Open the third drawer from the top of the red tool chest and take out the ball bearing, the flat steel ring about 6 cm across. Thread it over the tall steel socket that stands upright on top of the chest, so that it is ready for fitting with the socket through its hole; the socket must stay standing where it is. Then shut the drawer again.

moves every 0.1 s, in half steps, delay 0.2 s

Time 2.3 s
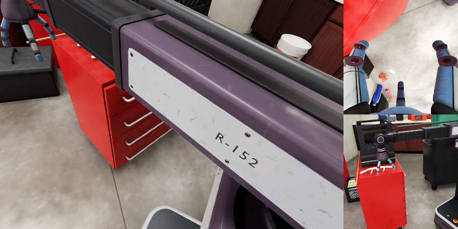C548 R393600400500600500460500408142t500418647i571541647m429541647e412539384

hold
R510500498500504502500t500506500i495497500m505497500
R526500495498510504500t500512500i490494500m510494500
R550500491496518508500t500511500i490494500m510494500
R572498489494526512500t500509499i491495499m509495499
R590498486492532514500t500506500i491495500m509495500
R604496486492538516500t500505500i490495500m510495500
R612496488492542518500t500506500i490494500m510494500
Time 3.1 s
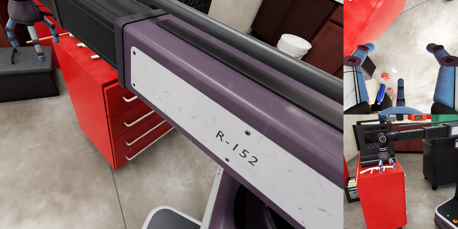C548 R401600399496600498451496413117t500433647i557533647m443533647e424539383

R616494490492544518500t500507500i490494500m510494500
R618494494492544518500t500508500i490494500m510494500
R618492498492544518500t500508500i490494500m510494500
R618492502492546518500t500508500i490494500m510494500
R618492504492546518500t500508500i490494500m510494500
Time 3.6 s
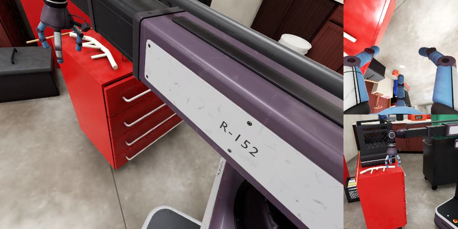C548 R422599397483598496430485430087t500443647i542524647m458524647e452539380

R618490508492546518500t500508500i489494500m511494500
R618490512494544516500t500511500i489494500m511494500
R618490516494544516500t500512500i495497500m505497500
R618488520494544516500t500512500i496498500m504498500
R620488524494546518500t500512500
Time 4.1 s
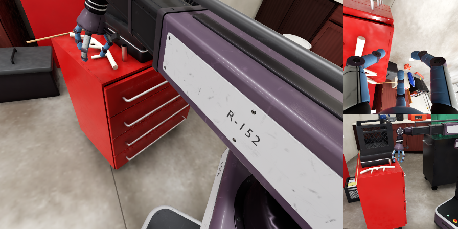C548 R445597398470595499415472455053t500458647i527516647m473516647e480539377

R621486528494546518500t500507498i489493496m511493496
R621486532496546518500t500502500i499499500m501499500
R621486536496544518500t500504499i497498499m503498499
R621486542498544516500t500501501i504503502m496503502
R621484546498546518500i503502501m497502501
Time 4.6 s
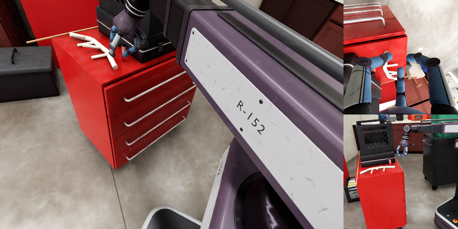C548 R469595403459591507410460484036t500470646i521512646m479512646e506539376

R621484550498546518500
R621482554498546518500
R621482558500544520500
R621480562500544520500
R619478564502544520500
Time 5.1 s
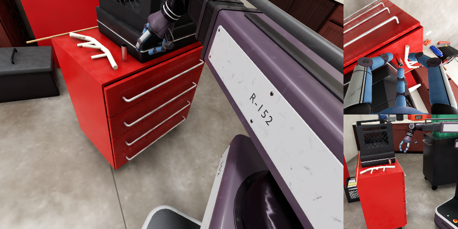C548 R492591413452585519415449512040t500472647i524514647m476514647e529539377

R619476568502544520500
R619476570502544520500
R619476570502544520500
R613476566502540520500
R605478562502536518500
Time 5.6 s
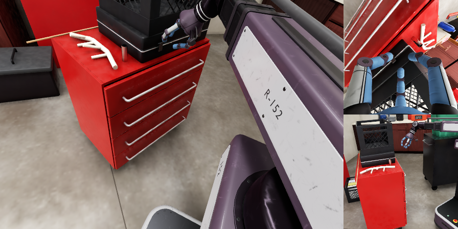C548 R516587426448578535430438535040t500472647i524514647m476514647e550539380

R589480552502530516500
R569484541502524512500
R545490525502516508500
R524494514
R510498506500504502500
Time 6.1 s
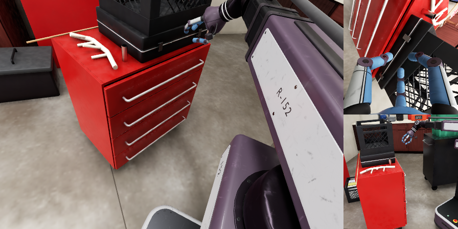C548 R534583437448571547447430548040t500472647i524514647m476514647e564539383

hold
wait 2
R500502500
R500508500e500508500
R500518500e500518500
R500528500e500530500
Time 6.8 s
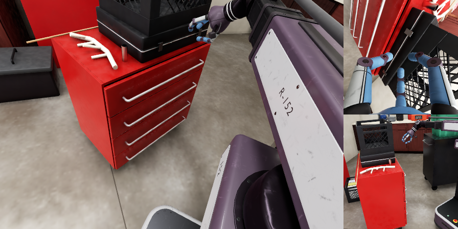C548 R536582438449571549449429549040t500472647i524514647m476514647e565539383

R500540500e500540500
R500548500e500548500
R500560500e498554502
R500568500e496558504
R500574500e496562504
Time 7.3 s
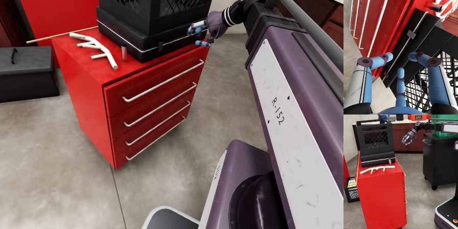C548 R536589438449571549449429549040t500472647i524514647m476514647e565547383

R500574500e496562504
R500572500e498562502
R500568500e498562500
R500570500e498562500
R500570500e498562500
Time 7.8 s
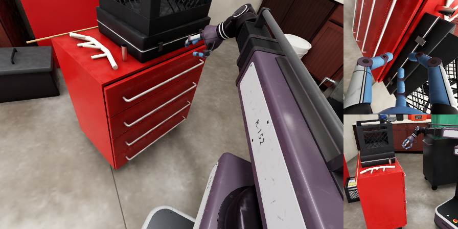C548 R536602438450572548448431550040t500472647i524514647m476514647e564559384

R500570500e498562500
R500570500e498562500
R500568500e498562500
R500570500e498562500
R500570500e498562500
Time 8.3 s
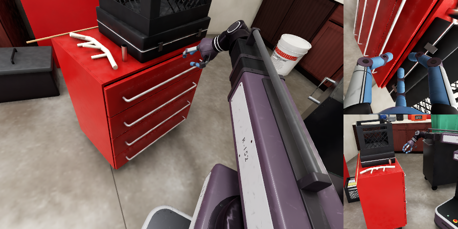C548 R536615438450572548448431550040t500472647i524514647m476514647e564571384

R500570500e498562500
R500570500e498562500
R500570500e498562500
R500568500e500562500
R500568500e500562500
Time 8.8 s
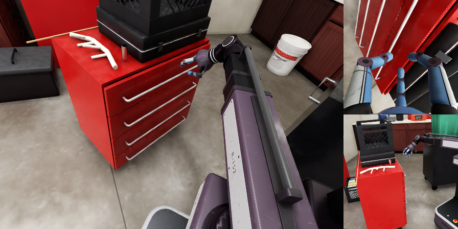C548 R536627438450572548448431550040t500472647i524514647m476514647e564584384

R500570500e498562500
R500568500e500562500
R500568500e500562500
R500570500e498562500
R500570500e498562500
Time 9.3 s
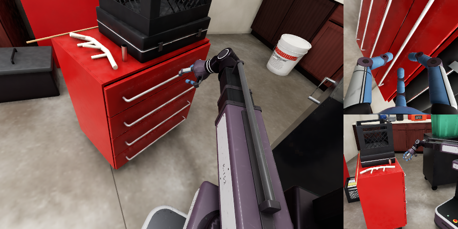C548 R536639438450572548448431550040t500472647i524514647m476514647e564596384

R500568500e498562500
R500568500e498562500
R500566500e500562500
R500562500e502562498
R500554500e504560496
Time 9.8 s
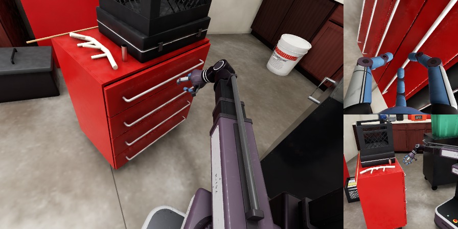C548 R536652438450572548448430550040t500472647i524514647m476514647e564609384

R500542500e502546496
R500528500e502532498
R500516500e500516498
hold
hold
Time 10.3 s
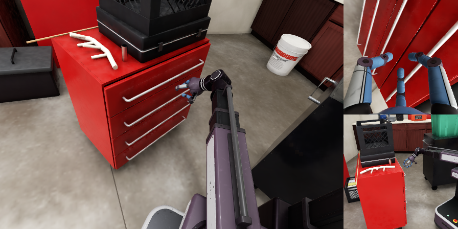C548 R536661438449571549449429549040t500472647i524514647m476514647e565618383

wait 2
R500502500
R500510500e500510500
R500520500e500520500
R500532500e500532500
R500542500e500542500
R500550500e500550500
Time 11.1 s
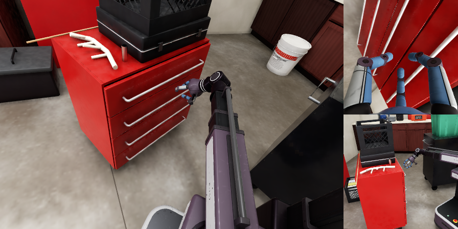C548 R536663438449571549449429549040t500472647i524514647m476514647e565620383

R500560500e498556502
R500570500e496560504
R500576500e494562504
R500576500e496562504
R500570500e498562502
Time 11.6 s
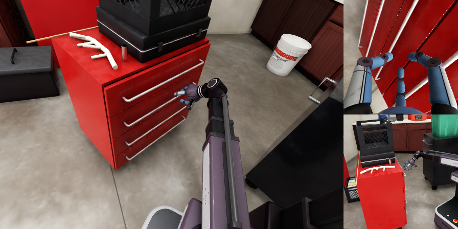C548 R536674438449571549449430549040t500472647i524514647m476514647e564631384

R500570500e498562500
R500568500e498562500
R500568500e498562500
R500568500e498562500
R500568500e498562500
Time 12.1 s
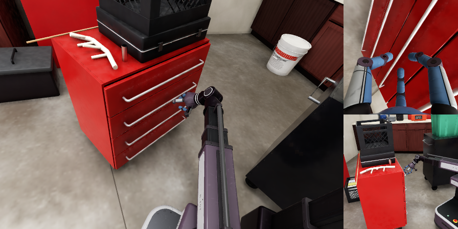C548 R536687438450572548448431550040t500472647i524514647m476514647e564644384

R500570500e498562500
R500570500e498562500
R500570500e498562500
R500570500e498562500
R500570500e498562500
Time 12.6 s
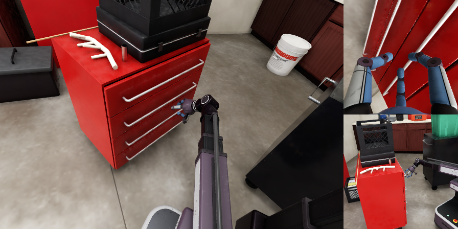C548 R536699438450572548448431550040t500472647i524514647m476514647e564656384

R500568500e500562500
R500568500e500562500
R500570500e498562500
R500568500e500562500
R500570500e498562500
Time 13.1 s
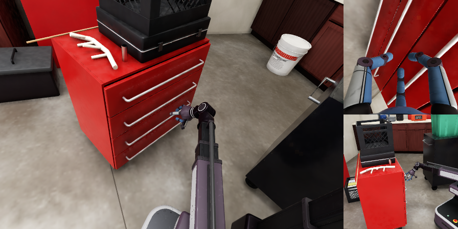C548 R536712438450572548448431550040t500472647i524514647m476514647e564669384

R500568500e500562500
R500570500e498562500
R500570500e498562500
R500570500e498562500
R500568500e500562500
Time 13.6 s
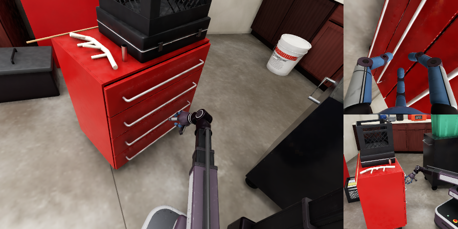C548 R536724438450572548448431550040t500472647i524514647m476514647e564681384

R500564500e500562498
R500558500e504562496
R500548500e504554496
R500536500e502540496
R500522500e500524498
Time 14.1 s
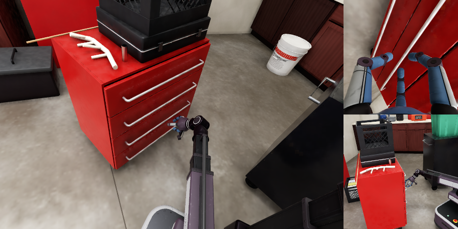C548 R536736438449571548449430549040t500472647i524514647m476514647e565693384

hold
hold
hold
R490500508
R480500518
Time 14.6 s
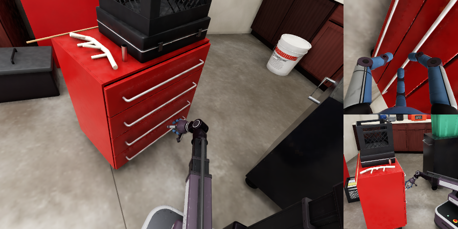C548 R536740438449571549449429549040t500472647i524514647m476514647e565696383

R465502533
R455502543
R445502551500498498500
R443502553
R449508547496500496500
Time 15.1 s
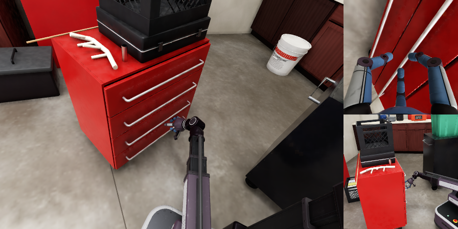C548 R530740444449571549449430549040t500472647i524514647m476514647e559696389

R459514539492500492500
R473520527490500490500
R482522516490500488500t500503500i497498500m503498500
R490520510490500488500t500503499i496498499m504498499
R492516506492500490500t500513495i485491493m515491493
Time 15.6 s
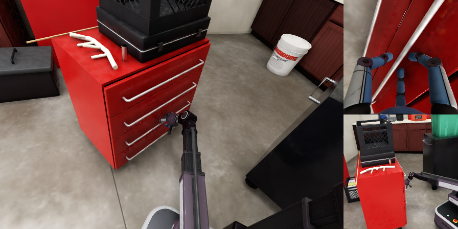C548 R522743452452575545445434552039t500472647i523514647m477514647e551696399

Rt500502500i499499500m501499500
Rt500508497i490494495m510494495
R500502500t500514493i482489489m518489489
Rt500515493i481489489m519489489
Rt500516492i479487485m521487485
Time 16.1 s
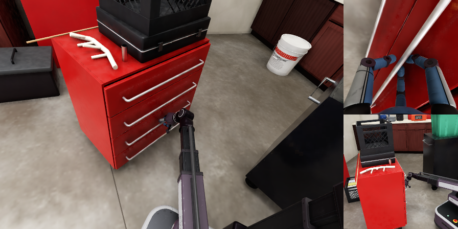C548 R521745452456579542443439554011t500485642i511508642m489508642e549696401

R504500496t500517490i481486484m520486484
R508500494t500519490i480486484m520486484
R514500488i480486484m520486484
R522500480i480485484
R531500469t500519489i479484482m521484482
R547500455i478483481
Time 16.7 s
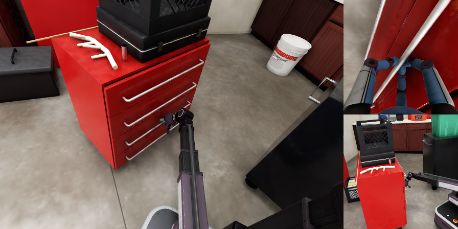C548 R521745452456579542442439554004t500488642i506507641m494507641e549696401

R561500443
R573500431500500500500
R584500420t500520488m522484481
R592500414
R596500410
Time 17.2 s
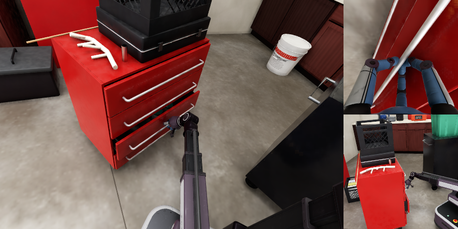C548 R531745443456579542442439554003t500488643i505506642m495506641e558696391

R596500410
R596500408
R596500410
R596500408
R596500410
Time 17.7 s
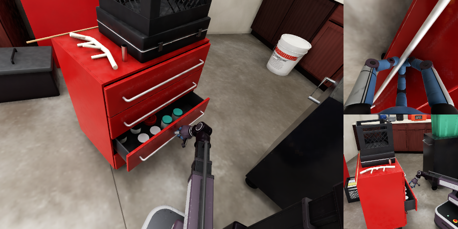C548 R548745426456579542443439554003t500488643i505506642m495506642e573696374

R594500410
R588500416
R579500424
R565500439
R553500451
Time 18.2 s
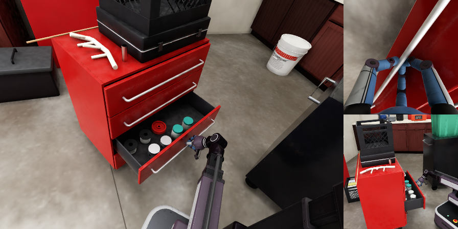C548 R566745410456579542443439554002t500488643i505506642m495506641e586696359

R537500465
R528500475
R516500486
hold
R504500496t500512493i487490490m513490490
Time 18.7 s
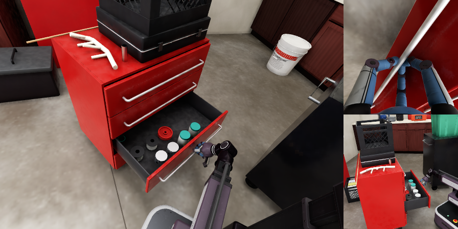C548 R575745402456579542443439554002t500488643i505505642m495505641e592696353

Rt500496500i505501501m495501501
Rt500484503i519509505m481509505
Rt500482503i521510505m479510505
Ri520509504m480509504
Rt500495501i508504501m492504501
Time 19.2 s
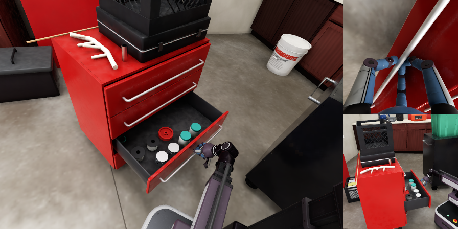C548 R575745401456579542442439554023t500478645i515510645m485510645e592696352

Ri501500500m499500500
Rt500501500
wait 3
R500496500
R500488500e500488500
R500472500e500472500
R500456500e500458500
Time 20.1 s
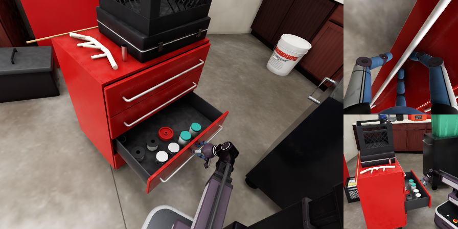C548 R575745401456579542442439554044t500470647i526515647m474515647e592696352

R500438500e502446498
R500428500e504440496
R500426500e504438496
R500426500e502438496
R500428500e502438498
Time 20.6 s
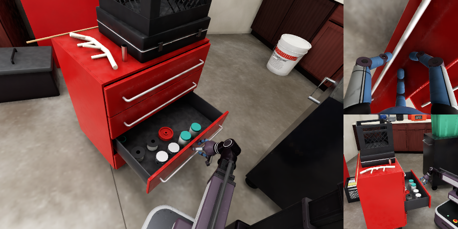C548 R575736401455578543443438554044t500470647i526515647m474515647e592686352

R500432500e500438500
R500430500e500438498
R500432500e500438500
R500430500e500438498
R500430500e500438500
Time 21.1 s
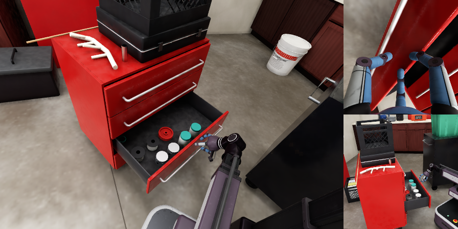C548 R576723401455578543443438554044t500470647i526515647m474515647e593674352

R500438500e498438502
R500450500e496444504
R498468500e496464504
hold
hold
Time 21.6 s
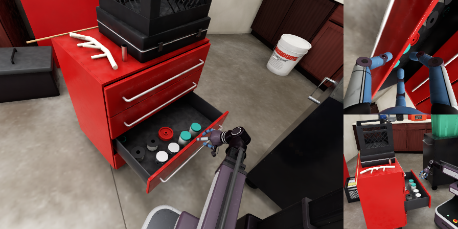C548 R576711401456579542443439554044t500470647i526515647m474515647e592662352

hold
R482498498496500504500t500499500i501501500m499501500
R462498495492498508500t500497500i502502500m497502500
R434494491488498514500
R416492490484496518500
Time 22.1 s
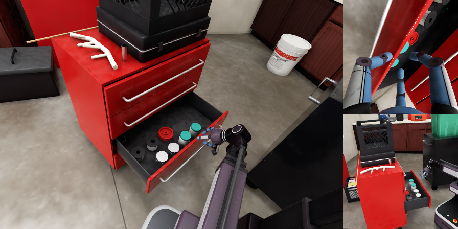C548 R573710401454579541443439555046t500469647i527516647m473516647e591661353

R396488488480496524500i501500500
R382484486479494526500
R374480487477494528500
R372476485477494530500
R372472485475494531500
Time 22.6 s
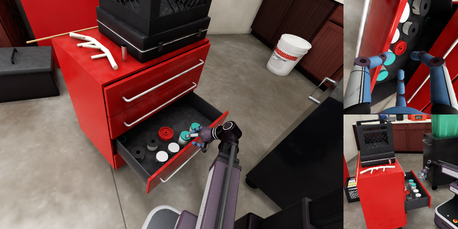C548 R553708398442576530451438561050t500467647i528516647m471517647e581661356

R372468485475494531500
R374466487475494531500
R374462487475494531500
R376458488475494533500
R376454488475494533500
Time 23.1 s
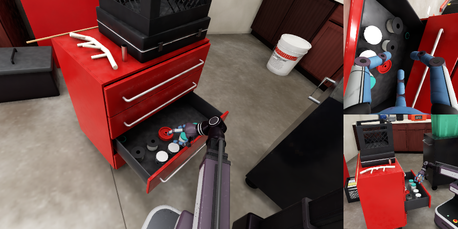C548 R528702395426566515461440570050t500467647i528516647m471517647e568661361

R378450490475494533500
R378448490475494533500
R380444492475494533500
R384442494475494533500
R394442496477494530500
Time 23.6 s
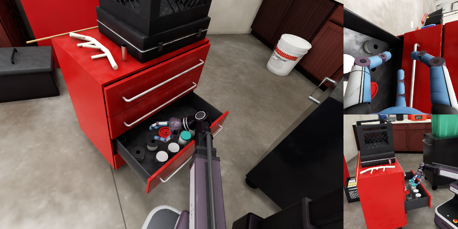C548 R503692393414550502470446579050t500467647i528516647m471517647e555661366

R408448498479494526500
R432458499484496520500
R454470501488498514500
R476482500
hold
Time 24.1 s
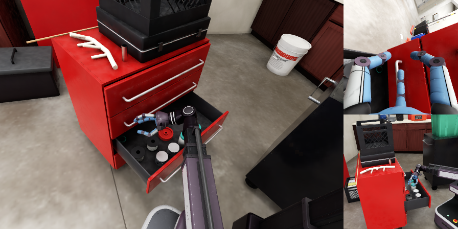C548 R486683392407535493476452585050t500467647i528516647m471517647e544661371

R496496500500500502500
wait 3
R500502500
R500510500e500510500
R500522500e500522500
R500538500e500538500
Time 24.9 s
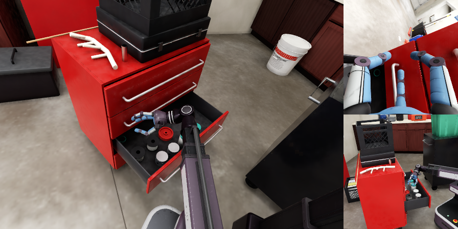C548 R484682392406533493477453585050t500467647i528516647m471517647e544662371

R500552500e500550500
R500564500e500558500
R500576500e498562500
R500574500e498562500
R500572500e498562500
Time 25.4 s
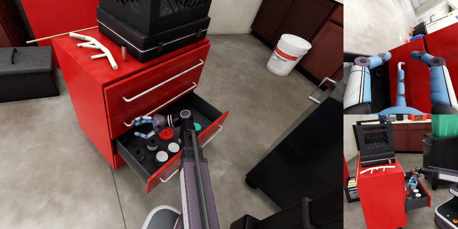C548 R484692392406534493477453585050t500467647i528516647m471517647e543671371

R500568500e500562500
R500570500e500562500
R500568500e500562500
R500568500e500562500
R500568500e500562500
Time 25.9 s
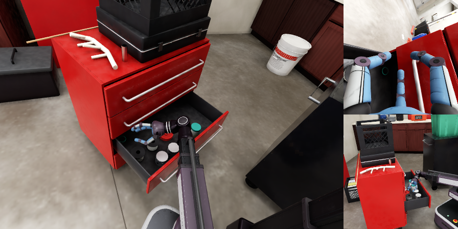C548 R484705392406535493476453585050t500467647i528516647m471517647e543683371

R500566500e500562500
R500568500e500562500
R500566500e500562500
R500566500e500562500
R500566500e500562500
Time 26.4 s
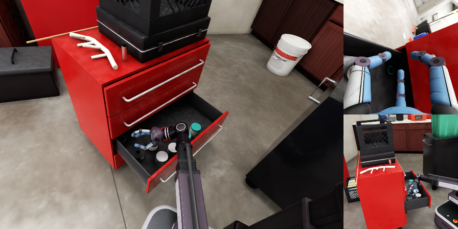C548 R484717392406535493476453585050t500467647i528516647m471517647e543696371

R500566500e500562500
R500560500e502562500
R500550500e502556502
R500536500e502542500
hold
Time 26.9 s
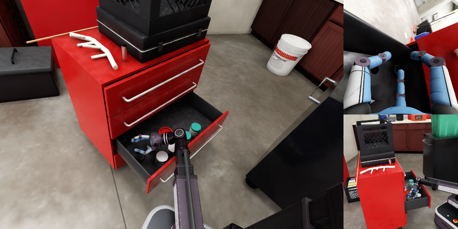C548 R484729392406534493477453585050t500467647i528516647m471517647e543708371

hold
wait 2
R494500504498504500500
R488500508494512500500
R480500514490520500500
R476502518488526498500
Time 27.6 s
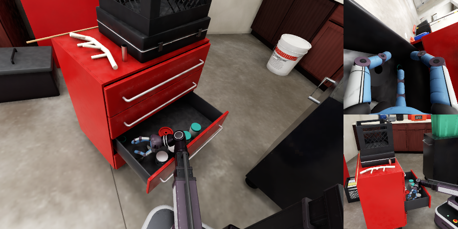C548 R484731392406533494478453586050t500467647i528516647m471517647e543711371

R474504523486532498500
R472508525482536496500
R474512525480538496500
R476516524480540494500
R480522522478538492500
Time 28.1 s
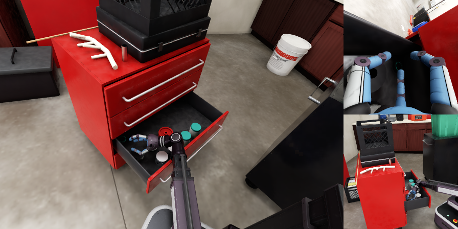C548 R479732397406534508494462592050t500467647i528516647m471517647e539711366

R482526520478538490500
R486532518476536488500
R486534518476536486500
R486538518476536486500
R484540524478534484500t500497500i502501500m498501500
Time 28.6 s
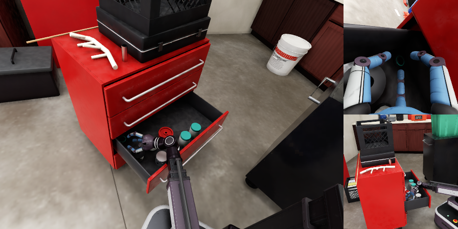C548 R476737401413542526517476596050t500467647i528516647m471517647e533711361

R475538537486524482500t500492500i507504500m493504500
R465536549494510480500t500487500i512507500m489506500
R461526551504492482500t500488500i511506500m490506500
R465518543512478484500t500493500
R473510533518468486500
